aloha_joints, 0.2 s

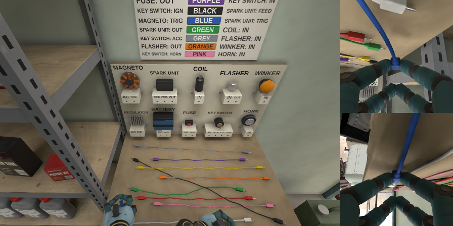R joints -21 -1 -37 106 -65 -100 9, 301 -194 851, 29 -73 -62, 93 37 -1, 4, tips 19 -10 129, 19 11 130, -19 4 131, -19 -4 131. L joints -27 22 -39 129 -48 -72 -21, 356 172 900, 74 26 -62, -34 94 0, 6, tips 18 10 131, 19 -12 130, -19 -5 130, -19 5 130. Torso joints 794. Base. Head 0 41. Camera 135 1 1502, 76 0 -66, 0 -100 0
[-0.470, 0.392, -0.673, 2.254, -0.846, -1.263, -0.362, 0.05, 0.018, 0.010, 0.131, 0.019, -0.012, 0.130, -0.019, -0.005, 0.130, -0.019, 0.005, 0.130, -0.372, -0.024, -0.646, 1.846, -1.130, -1.746, 0.150, 0.04, 0.019, -0.010, 0.129, 0.019, 0.011, 0.130, -0.019, 0.004, 0.131, -0.019, -0.004, 0.131, 0.794, 0.000, 0.000, 0.000, 0.001, 0.714]

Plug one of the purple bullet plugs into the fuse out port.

[-0.470, 0.393, -0.673, 2.253, -0.845, -1.262, -0.362, 0.00, 0.018, -0.007, 0.123, 0.020, 0.014, 0.116, -0.019, 0.018, 0.115, -0.019, -0.018, 0.115, -0.369, -0.024, -0.644, 1.844, -1.128, -1.745, 0.149, 0.00, 0.019, 0.008, 0.119, 0.019, -0.017, 0.111, -0.019, -0.023, 0.110, -0.019, 0.023, 0.110, 0.794, 0.000, 0.000, 0.000, 0.003, 0.713]
